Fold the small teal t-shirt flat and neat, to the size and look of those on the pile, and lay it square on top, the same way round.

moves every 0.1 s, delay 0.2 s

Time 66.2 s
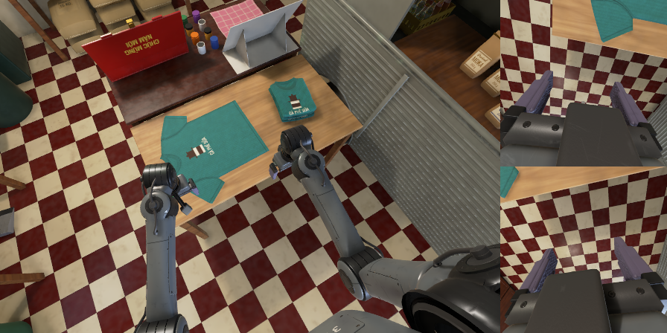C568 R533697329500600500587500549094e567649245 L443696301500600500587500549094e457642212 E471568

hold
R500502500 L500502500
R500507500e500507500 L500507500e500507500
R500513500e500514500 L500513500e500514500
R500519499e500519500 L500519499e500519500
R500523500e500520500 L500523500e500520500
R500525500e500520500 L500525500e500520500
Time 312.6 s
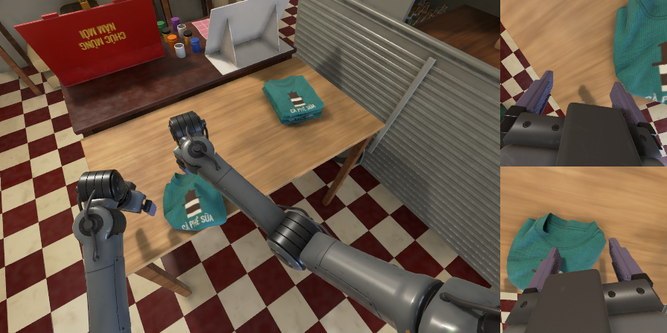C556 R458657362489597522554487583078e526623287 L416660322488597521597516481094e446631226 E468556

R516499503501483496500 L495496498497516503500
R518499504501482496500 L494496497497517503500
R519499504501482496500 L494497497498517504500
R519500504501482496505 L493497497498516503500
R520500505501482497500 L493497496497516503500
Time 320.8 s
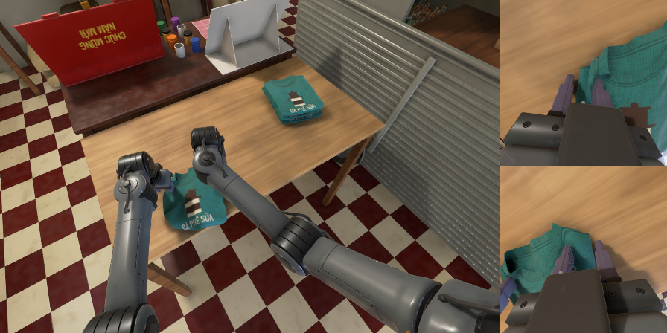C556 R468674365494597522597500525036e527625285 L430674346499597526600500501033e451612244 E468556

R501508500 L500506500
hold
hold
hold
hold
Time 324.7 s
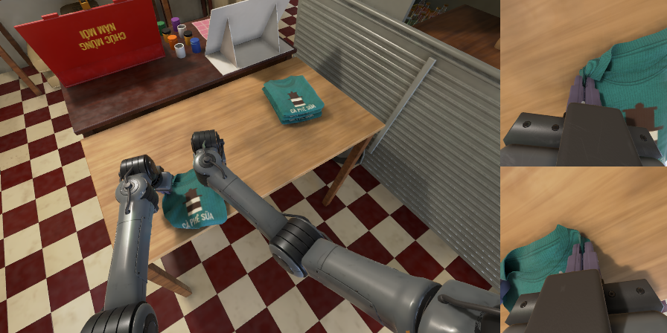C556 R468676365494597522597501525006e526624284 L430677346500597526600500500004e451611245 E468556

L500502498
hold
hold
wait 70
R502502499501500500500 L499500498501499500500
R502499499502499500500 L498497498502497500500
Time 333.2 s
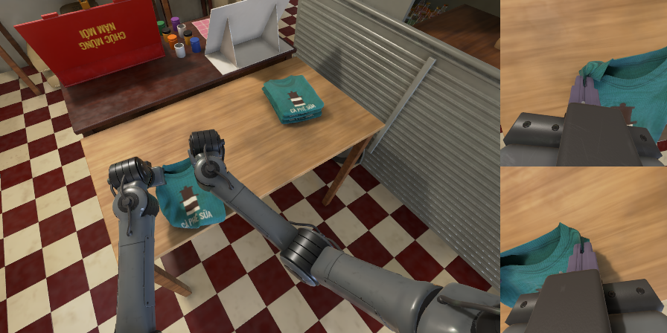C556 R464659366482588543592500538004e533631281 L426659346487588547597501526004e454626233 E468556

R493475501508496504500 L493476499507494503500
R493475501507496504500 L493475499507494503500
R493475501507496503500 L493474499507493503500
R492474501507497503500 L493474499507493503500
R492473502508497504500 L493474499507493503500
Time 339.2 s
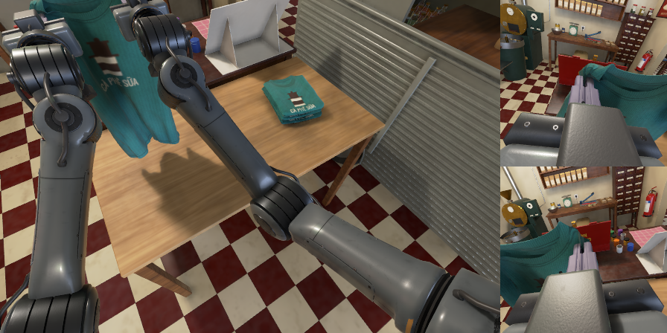C556 R434553397446506584584500554004e515599296 L398553374447506585585500553004e436592249 E468556

R499494504501500501500 L498494503502500501500
hold
hold
hold
hold
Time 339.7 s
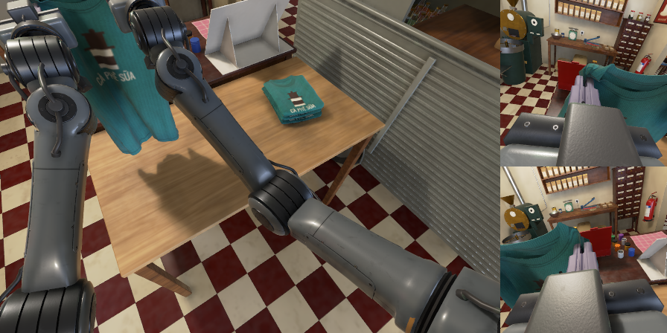C556 R433551399446503584584500554004e515597297 L397551376447504585585500553004e436590250 E468556

hold
hold
hold
hold
hold
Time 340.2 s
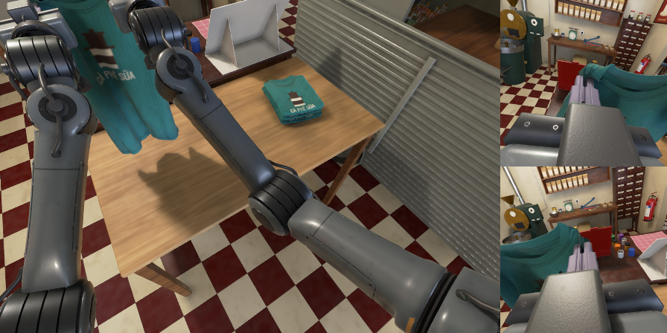C556 R433551399446504584584500554004e515597297 L397551376447504585585500553004e436590250 E468556

hold
hold
hold
hold
hold
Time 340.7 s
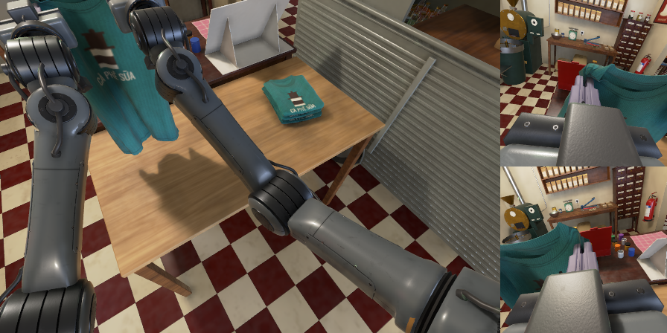C556 R433551399446504584584500554004e515597297 L397551376447504585585500553004e436590250 E468556

hold
hold
hold
hold
hold
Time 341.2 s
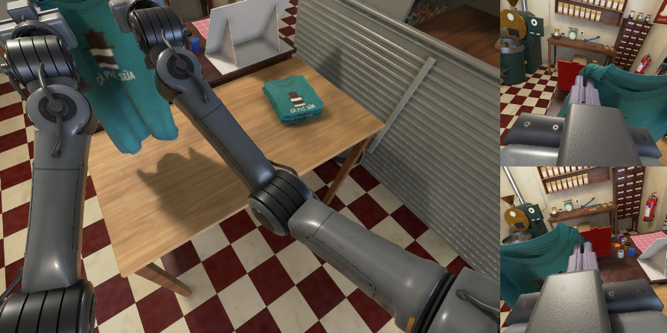C556 R433551399446504584584500554004e515597297 L397551376447504585585500553004e436590250 E468556

hold
hold
hold
hold
hold
hold
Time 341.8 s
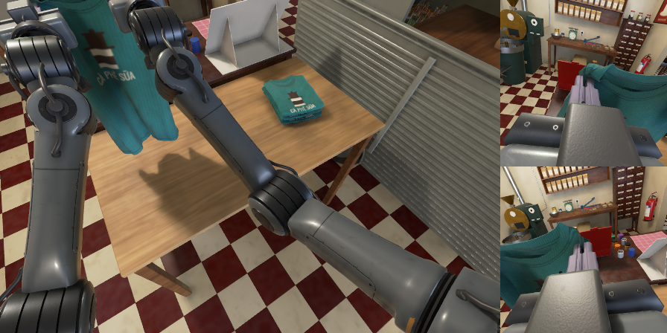C556 R433551399446504584584500554004e515597297 L397551376447504585585500553004e436590250 E468556

hold
hold
R499500503 L498500502
R497501505 L496501505
R495502507501500500500 L495502507
R495503509 L494503508
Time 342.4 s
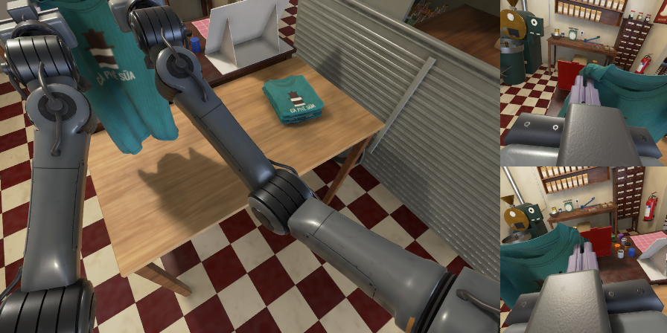C556 R433551400446504584584500554004e515596297 L396551377447504585585500553004e436588251 E468556

R494505510 L493505509
R494505511 L493505511501499501500
R493505512 L492506512
R493507512501500501500 L493506511
R493508511 L493507510501500500500
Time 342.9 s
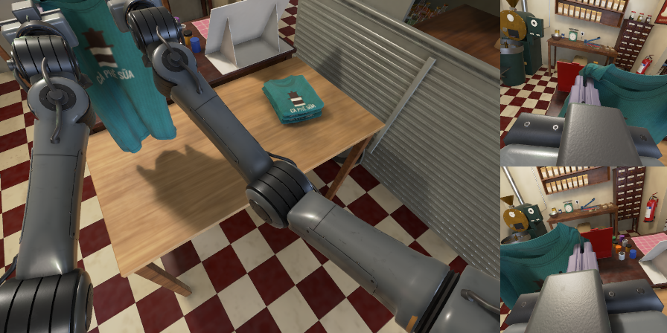C556 R429554405446503584584500554004e514590299 L392554383446502584584500554004e438581253 E468556

R494509510 L493509510
R496509508501500500500 L494510509
R497510507 L496510506501500501500
R498511504501500500500 L497510502
R499511501 L499511500
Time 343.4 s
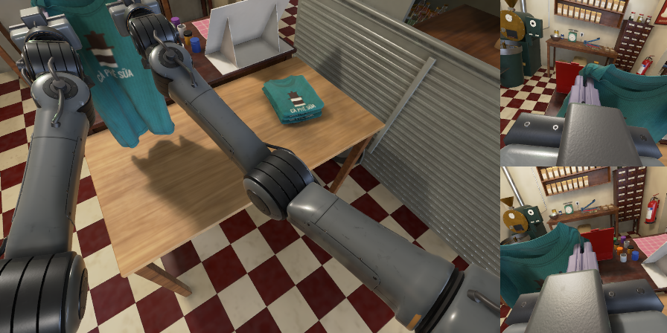C556 R426559410446501584584500554004e513585300 L389559388447501585585500553004e442571255 E468556

R502512497 L502511497
R505511493 L504511493
R508512489 L506512489
R509513487 L507512486
R509513487 L508513485
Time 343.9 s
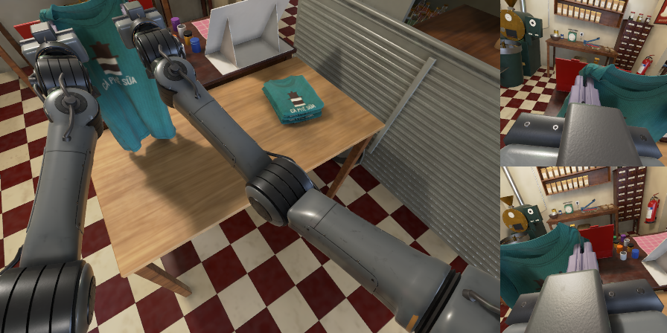C556 R427565408446500584584500554004e515594298 L391565385447501585585500553004e440583253 E468556

R509513487 L509513486
R508513487 L508513486
R508514487 L508514486
R509515486 L508515486
R509516486 L508515486
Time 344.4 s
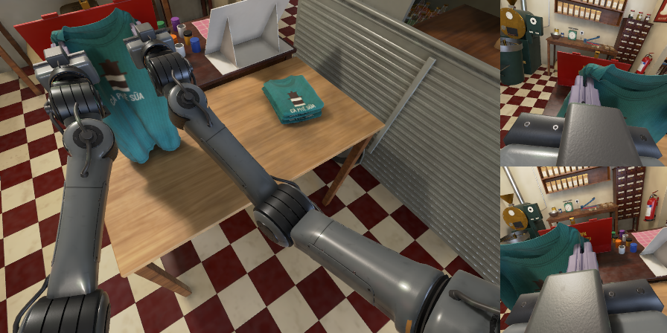C556 R432572400446500584584500554004e518608293 L396572377447501585585500553004e438601247 E468556

R509516486 L508516486
R509516486 L509516486
R509516486 L509516486
R510516486 L509516485
R510516486 L508516485
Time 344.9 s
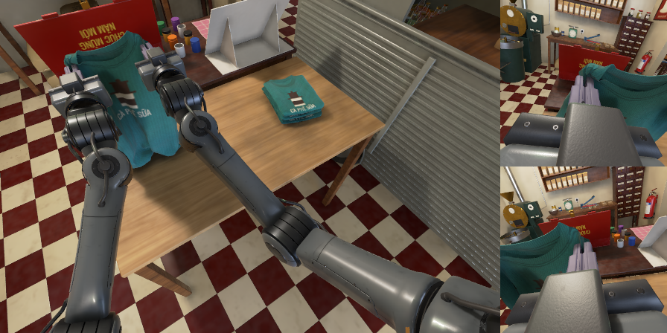C556 R437581392446500584584500554004e523620287 L401581369447500585585500553004e438613240 E468556

R509516486 L508516486
R509516486 L509516486
R509516486 L508516486e499514487
R509517486e507515484 L508517486
R508517487 L508517486
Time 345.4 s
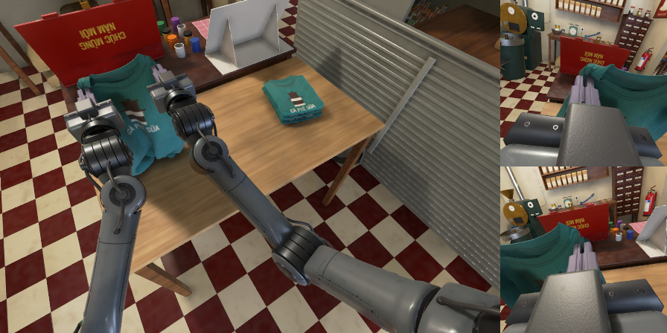C556 R442590384446500584584500554004e529630280 L406591361447500585585500553004e439623232 E468556

R508516487500500501500 L508516486
R509515488 L508515487
R508515489 L508514488
R507513489 L506513489
R506511490 L505511491
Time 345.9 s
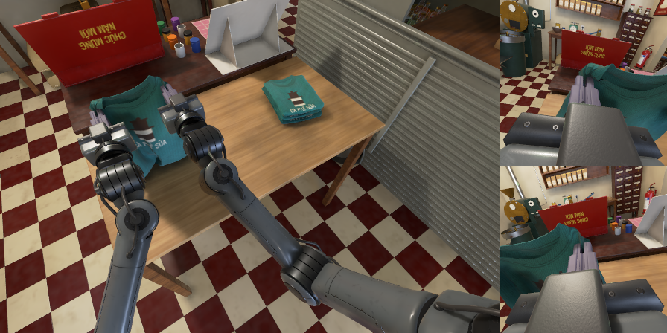C556 R447599377446500584584500554004e534637272 L411599354447500585585500553004e440630225 E468556

R505510492 L505509492
R504508494 L504509493
R504507495 L503507494
R503506496 L502505496
R502504497 L501503497
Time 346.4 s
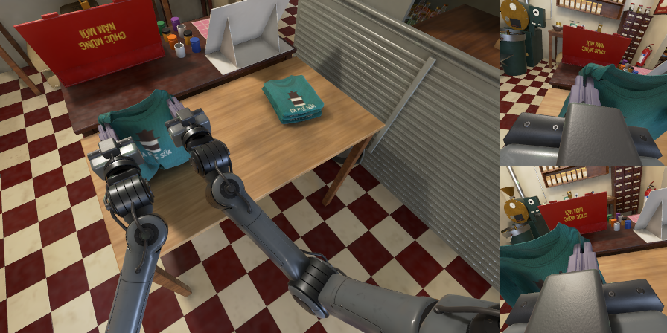C556 R450605372446500584584500554004e537641267 L414605349447500585585500553004e441634220 E468556

hold
L500500500
L500500500
hold
hold
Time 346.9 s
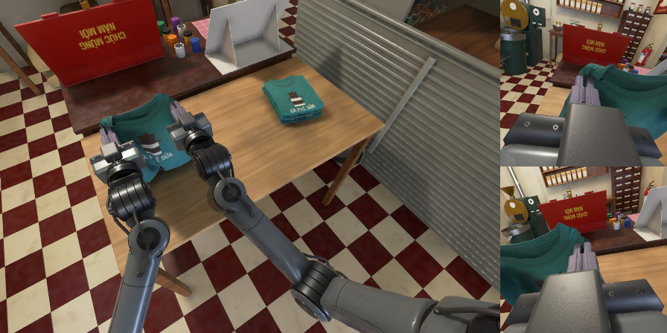C556 R450606371446500584584500554004e538641266 L414606348447500585585500553004e442635219 E468556

hold
hold
hold
hold
hold
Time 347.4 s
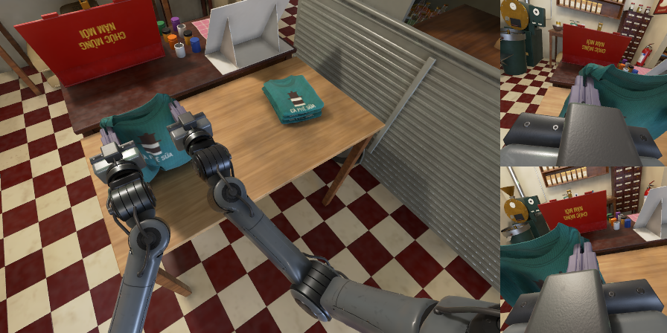C556 R450606371446500584584500554004e538641266 L414606348447500585585500553004e442635219 E468556

hold
hold
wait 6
R502503497 L501503497
R504507494 L503507494
R507512491 L506512490
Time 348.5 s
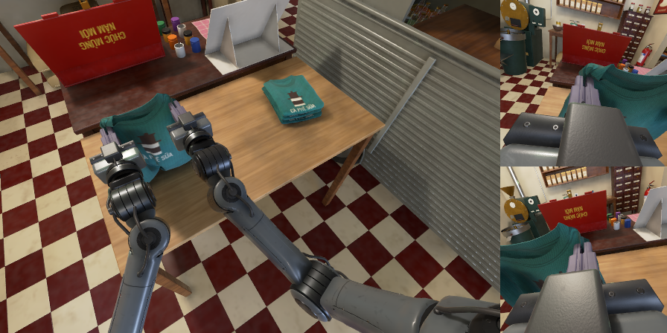C556 R451606371446500584584500554004e538642266 L414606348447500585585500553004e442635219 E468556

R508515488 L508515487
R509516486 L508516486
R509517486 L507516486
R508516487 L508516487
R508516487 L509515487
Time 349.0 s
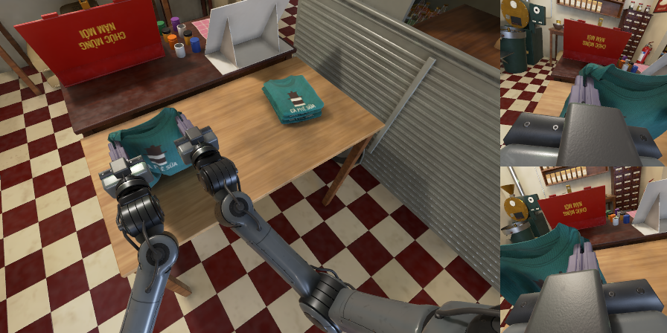C556 R455614364446500584584500554004e544646259 L418614341447500585585500553004e443640212 E468556

R509515487 L508515487e501506487
R509515488 L507515487
R506512490 L505513489
R504509493 L504509493
L502503497
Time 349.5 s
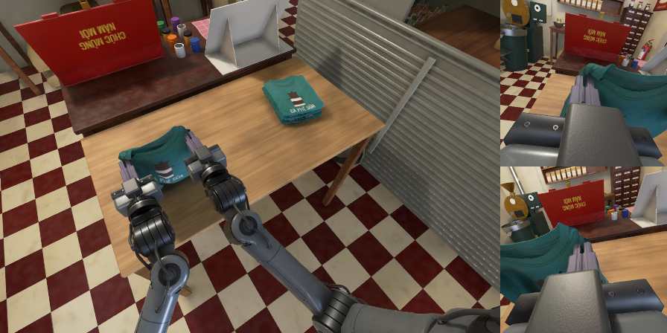C556 R459622357446500584584500554004e550649252 L423623334447500585585500553004e445644205 E468556

R501501500
hold
hold
hold
hold
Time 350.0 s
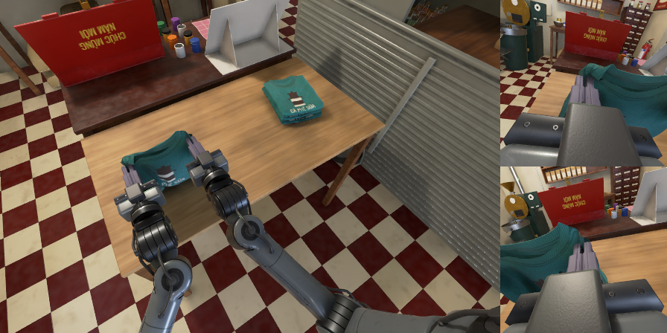C556 R460624356446500584584500554004e551649251 L423623333447500585585500553004e445644204 E468556

hold
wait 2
R500500501 L499500501
R499500502 B498500500
R499500503 L498500502 B497500500
R499500503 L498500503 B496500500
